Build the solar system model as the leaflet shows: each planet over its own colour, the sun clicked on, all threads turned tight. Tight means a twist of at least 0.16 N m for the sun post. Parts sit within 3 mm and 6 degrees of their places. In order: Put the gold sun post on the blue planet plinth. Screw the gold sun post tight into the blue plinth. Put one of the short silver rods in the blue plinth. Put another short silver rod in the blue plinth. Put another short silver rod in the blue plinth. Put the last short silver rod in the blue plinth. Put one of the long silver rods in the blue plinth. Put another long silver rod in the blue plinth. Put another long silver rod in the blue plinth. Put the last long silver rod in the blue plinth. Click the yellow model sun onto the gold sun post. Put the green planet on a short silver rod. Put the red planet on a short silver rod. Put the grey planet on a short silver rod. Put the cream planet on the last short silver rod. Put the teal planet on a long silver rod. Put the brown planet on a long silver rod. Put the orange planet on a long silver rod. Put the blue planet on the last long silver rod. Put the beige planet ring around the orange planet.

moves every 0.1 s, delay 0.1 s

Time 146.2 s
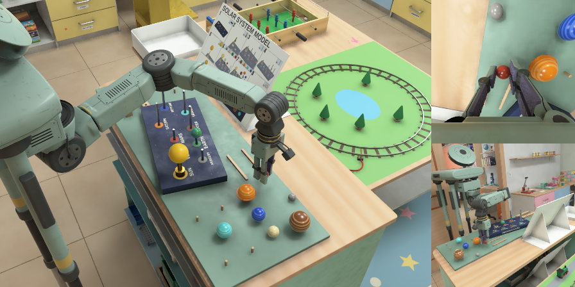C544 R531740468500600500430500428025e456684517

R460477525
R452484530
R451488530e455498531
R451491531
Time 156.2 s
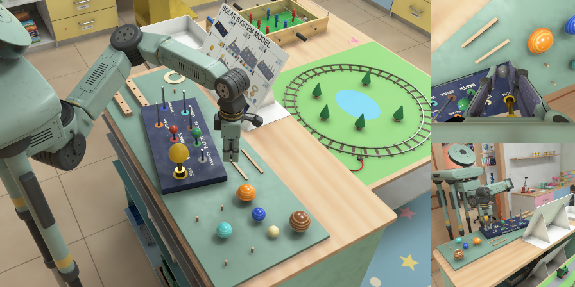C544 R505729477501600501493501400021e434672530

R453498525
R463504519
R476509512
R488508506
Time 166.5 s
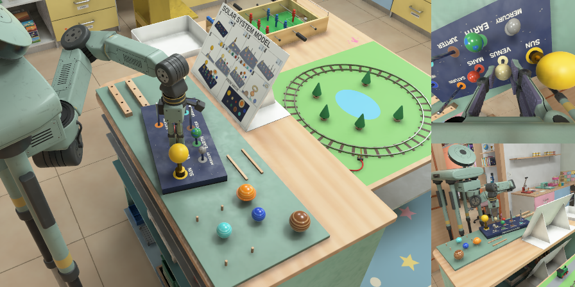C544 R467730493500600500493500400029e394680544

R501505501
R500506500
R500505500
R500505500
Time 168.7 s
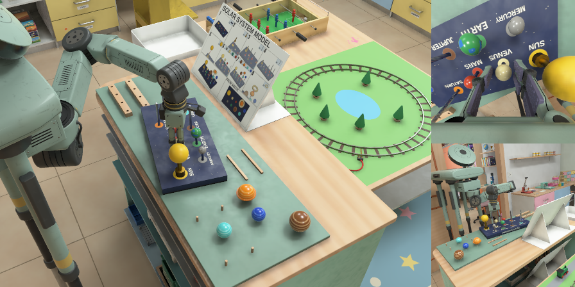C544 R467735493500600500493500400042e394682545

R500458500
R500451500
R502449496
R504455491500500500512
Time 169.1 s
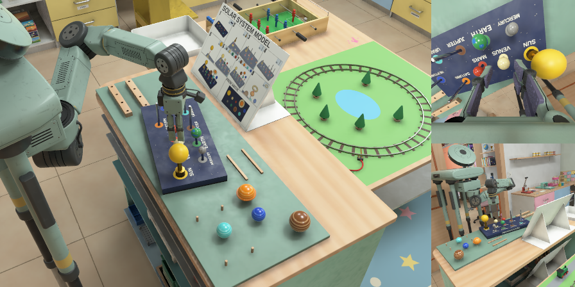C544 R467719493500600500493500400042e393675542

R510471480
R515487468
R520504458
R521515454e545493489
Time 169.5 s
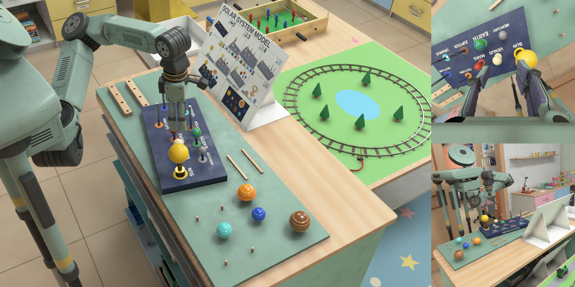C544 R472706484500600500493500400054e405664537

R522520452e555508490
R523521451499500500500e555509487
R523521452e555513484
R522520451e555514480
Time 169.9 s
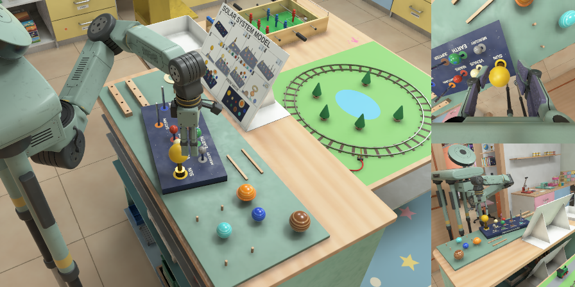C544 R480713466500600500493500400054e421666533

R522520451e551511476
R523521451e546504471
R523520453e541502468
R522520453e539503466
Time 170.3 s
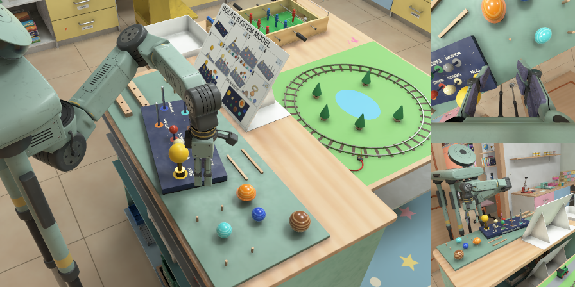C544 R490723444499600500493500400054e447669519

R522521453e537505465
R521522455e534508465
R517523464
R511522477
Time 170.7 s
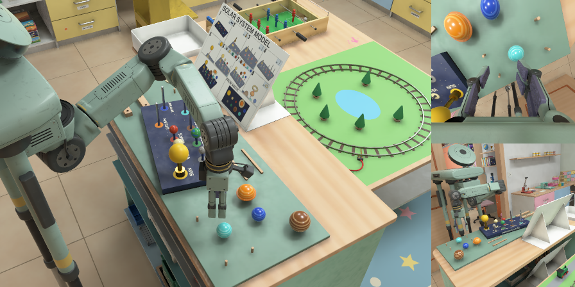C544 R499731425499600500493500400054e461672505

R505514489
R502506496
hold
hold
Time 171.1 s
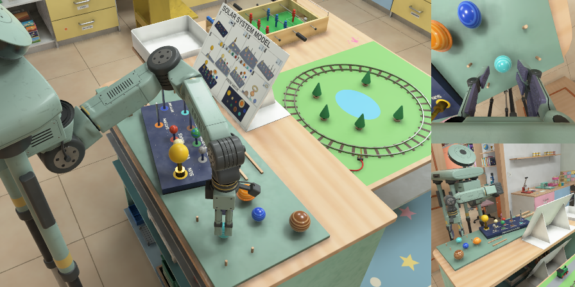C544 R501736420500600500493500400054e463673502

hold
R501509500
R501519500
R501524500
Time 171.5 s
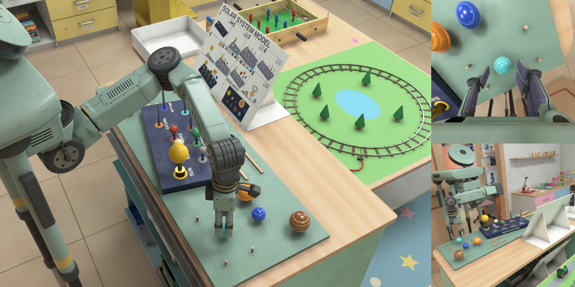C544 R501739420500600500493500400054e464674503

R501522500
R500514500
hold
hold
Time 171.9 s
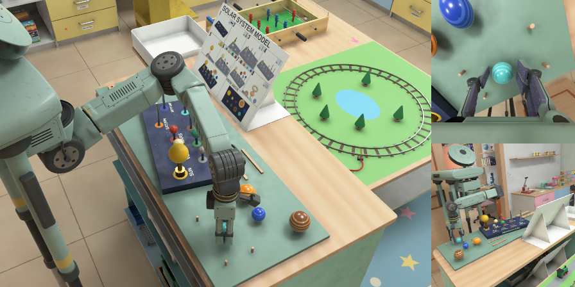C544 R502746420500600500493500400054e465678503

R500500500500500500460
R500500500500500500460
R500500500500500500460
R500500500500500500460
R500500500500500500460
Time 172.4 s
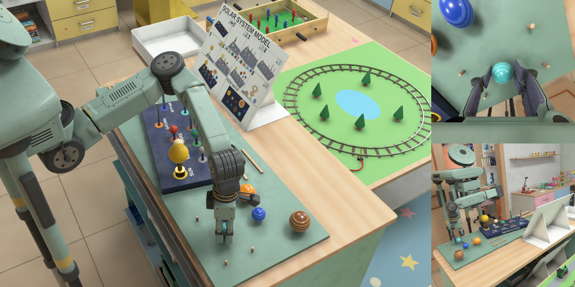C544 R502746420500600500493500400040e465678503

hold
hold
hold
hold
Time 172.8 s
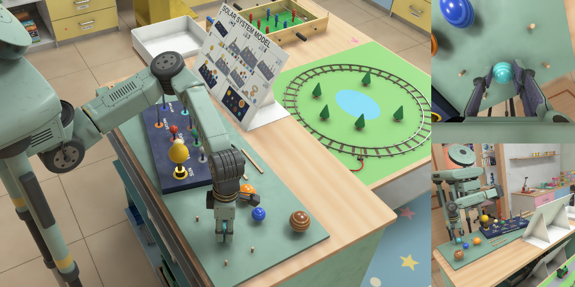C544 R502746420500600500493500400039e465678503

hold
R500487500
R500473500
R499459502
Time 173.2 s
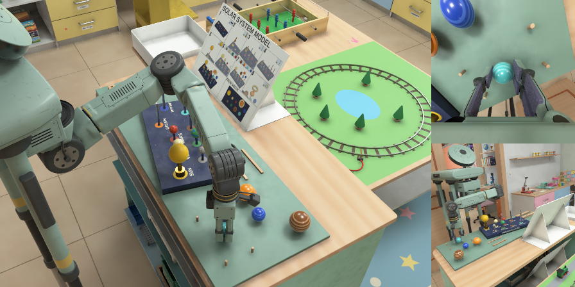C544 R502744420500600500493500400038e465677503

R498453507e491484504
R495458520e489498515
R492468533e484505525
R489481545
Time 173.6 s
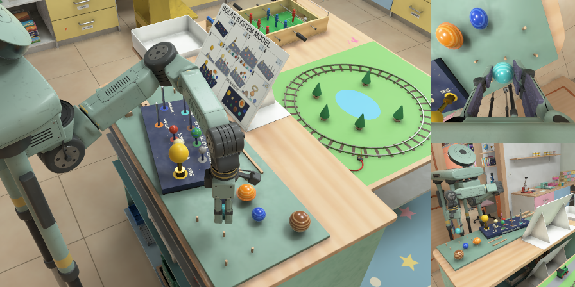C544 R500725426500600500493500400038e459673508

R487489551
R486494554
R486495555e459500536
R486495556e457500533
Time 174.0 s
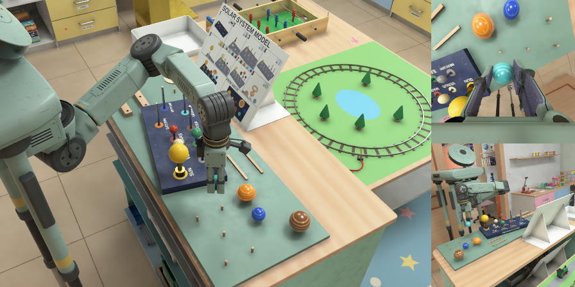C544 R495720446500600499493499400038e444673524

R486495555
R486495554
R486495555
R486495555
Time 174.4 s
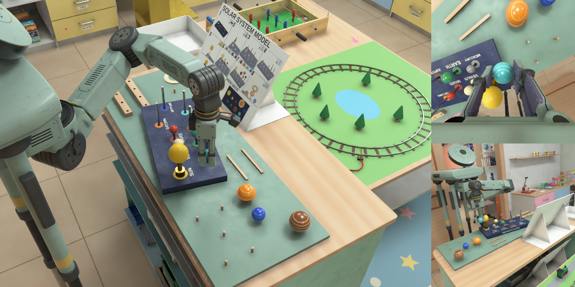C544 R490718466500600499493499400038e431675533

R486495554e457503517
R486495554e456499513
R486494554e454490508
R487494554e458494506
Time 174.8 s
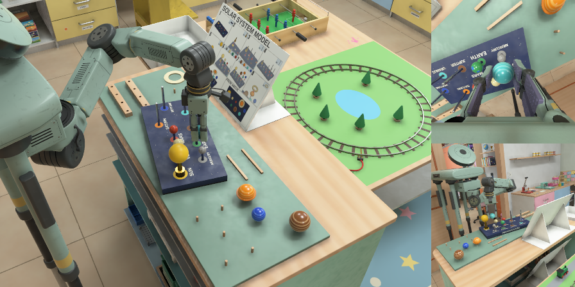C544 R484716489500600499493499400038e413677540

R486494555e462499505
R486495554500501500500e464497502
R486495554e466492499
R487494553e472496499
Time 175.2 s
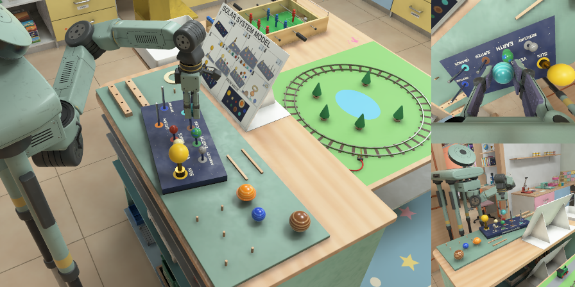C544 R478714512500600499492499400038e396675542

R487495553
R487498554
R487502550e483500499
R490509536e485494497
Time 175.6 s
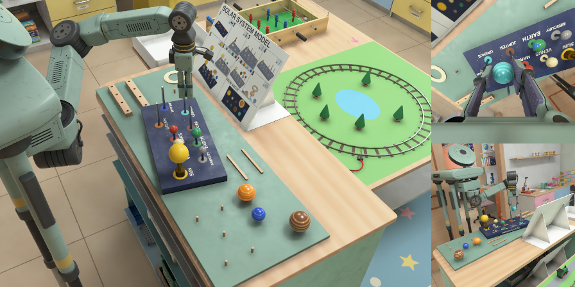C544 R473712534500600499492499400038e386675542

R494514523e489497498
R498512510e495502500
R500505503e498501500
hold
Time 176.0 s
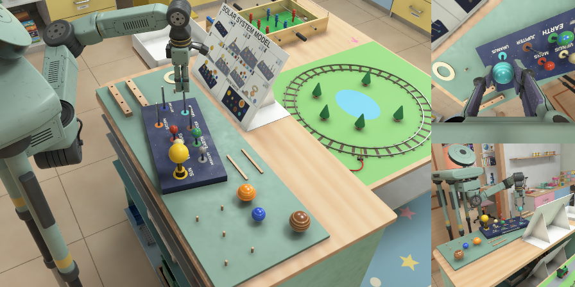C544 R470716545500600499492499400038e382675542

hold
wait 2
R501501500
R501502500
R501504500
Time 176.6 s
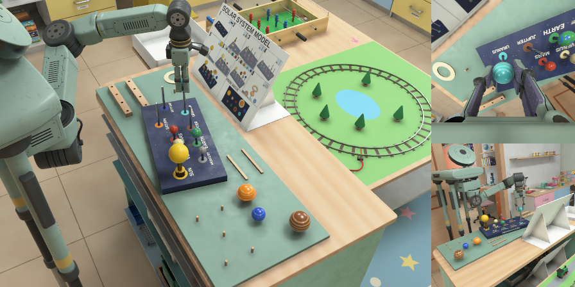C544 R470716545500600500492500400038e382675542

R500504500
R500505500
R500505500
R500505500
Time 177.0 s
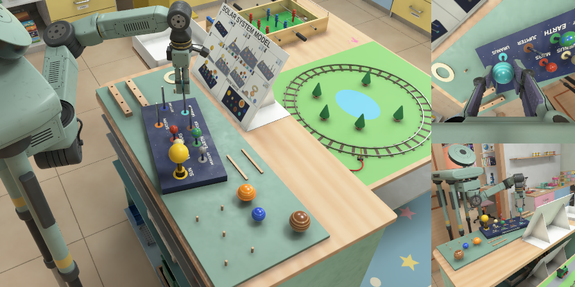C544 R470718545500600500492500400038e382676542

R500504501
R500504500
R500505500
hold
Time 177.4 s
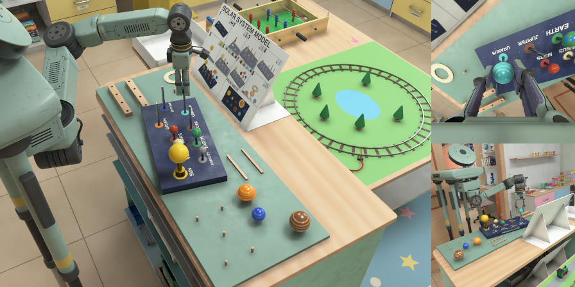C544 R470720545500600500492500400038e381677542

hold
hold
R500500500500500500513
hold
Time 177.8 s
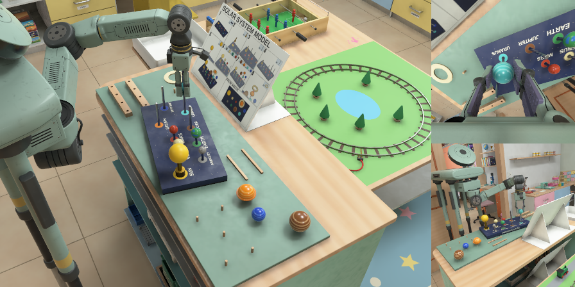C544 R470721545500600500492500400038e381677543

hold
hold
hold
hold
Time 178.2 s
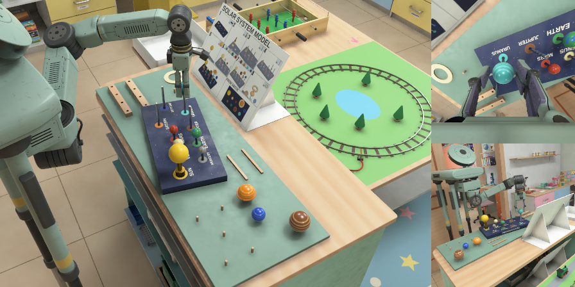C544 R470721545500600500492500400052e381677543

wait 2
R500488500
R501477499500500500518
R504472493
R509477486
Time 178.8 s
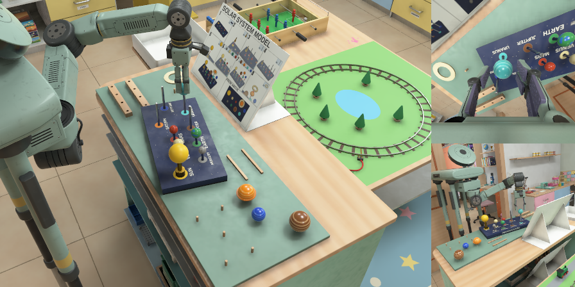C544 R471713544500600500492500400059e383673541

R519487474
R527496463
R531504456
R531506455
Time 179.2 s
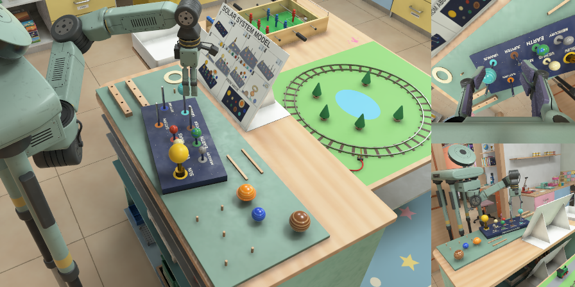C544 R479710533500600500492500400070e389670541

R531508454
R531508455
R531508456
R531507456
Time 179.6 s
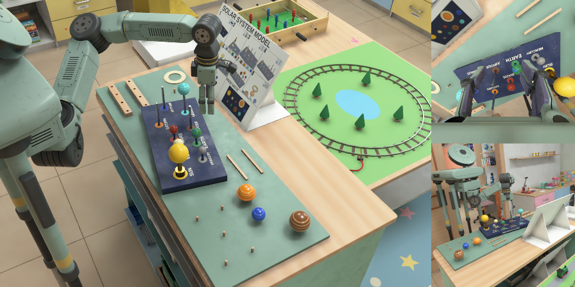C544 R492713514500600500492500400070e404667539

R531507456
R532508455e542502487
R532508455e546514488
R531508455e546515485
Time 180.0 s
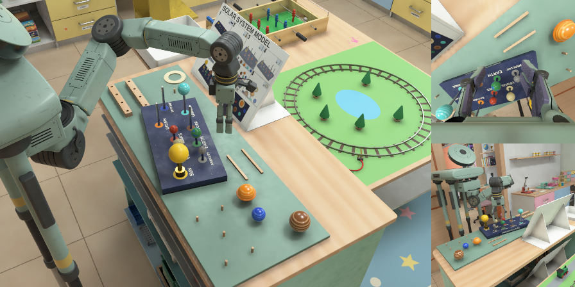C544 R505717495500600500492500400070e421666534

R531508454e544508480
R531508456e540502476
R532508454e540502472
R532508455e539503469
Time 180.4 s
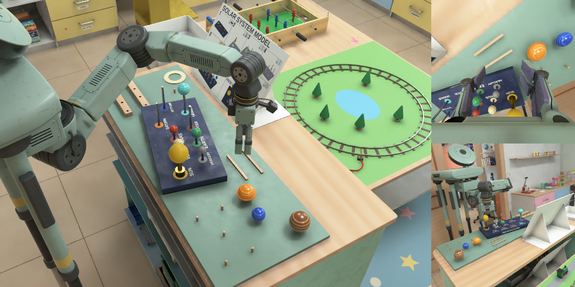C544 R518720476499600500492500400070e440670526

R531507455e537504468
R531507456
R531508455
R531508455
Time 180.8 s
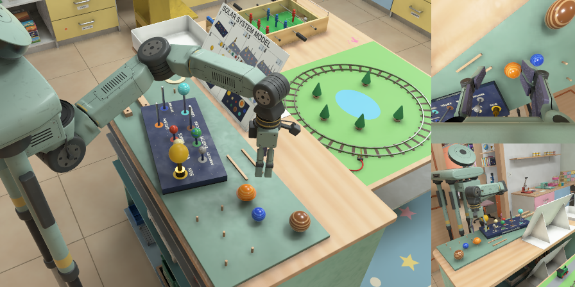C544 R531723458499600500492500400070e456672512

R531508456
R531508456
R532509455
R530511458501500499500
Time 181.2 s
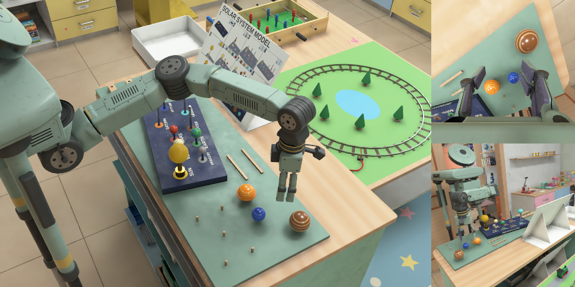C544 R543726439499600500492500400070e469675493

R524514466
R517516477
R509511490
hold
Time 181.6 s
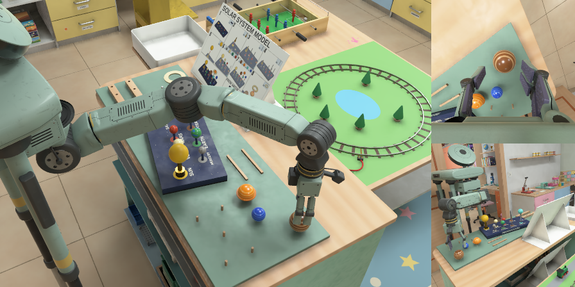C544 R552732426499600501492501400070e477680475

R501500501
hold
hold
hold
hold
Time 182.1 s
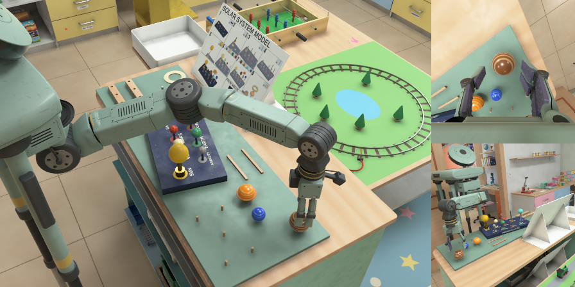C544 R553733426500600500492500400070e477681475

R500511500
R500522499
R500529499
R500526500
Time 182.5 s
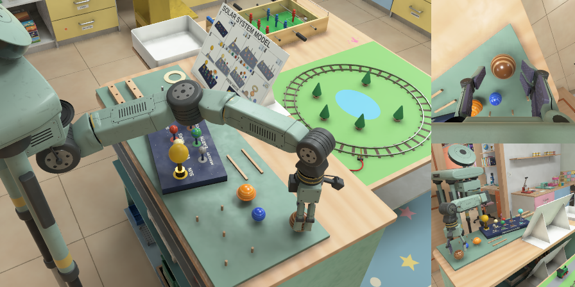C544 R553738426500600500492500400070e477683475

R500516500
R499506500
R500500500
R500500500500500500460
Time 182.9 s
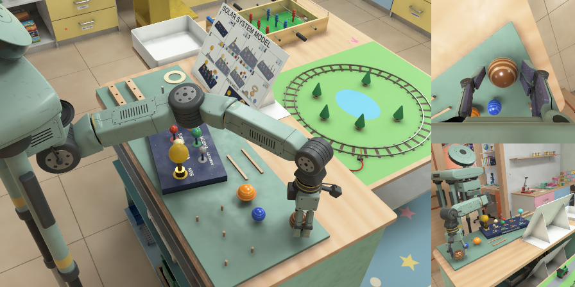C544 R552744426500600500492500400070e478686477

R500500500500500500460
R500500500500500500460
R500499500500500500460
R500500500500500500460
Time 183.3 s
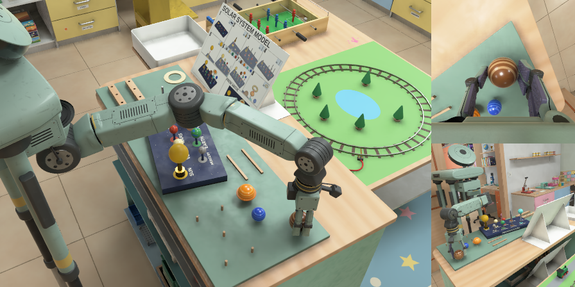C544 R553744426500600500492500400056e478686477

R500500500500500500490
R500500500500500500490
R500500500500500500490
hold
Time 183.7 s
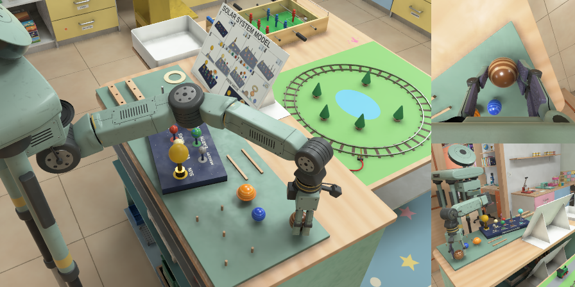C544 R552744426500600501492500400055e478686477

hold
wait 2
R500487500
R499475502
R492466510
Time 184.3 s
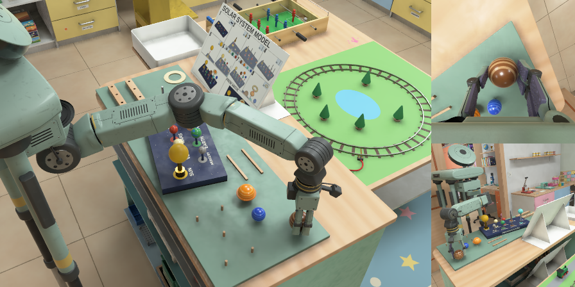C544 R552743426500600501492501400054e478685476

R484468521
R475474533
R469481540
R466488543
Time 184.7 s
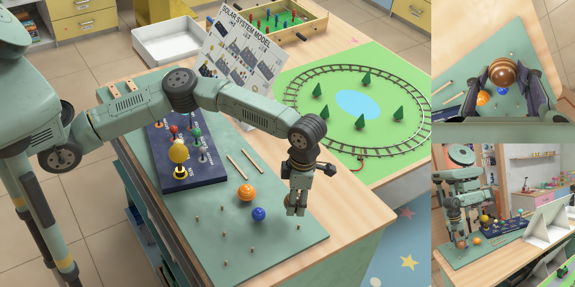C544 R545729436501600501492501400054e470676491

R465490544
R465491544499500501500
R466490544
R466490545
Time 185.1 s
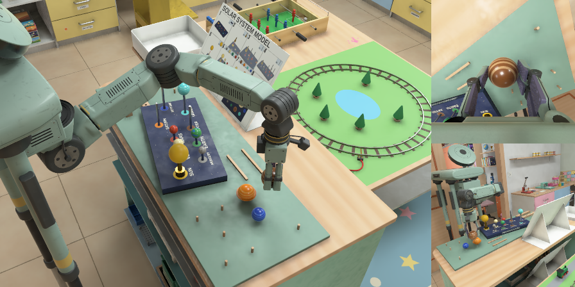C544 R531725454501600500492500400054e457672511

R465490545
R465490543
R465490544
R466490544
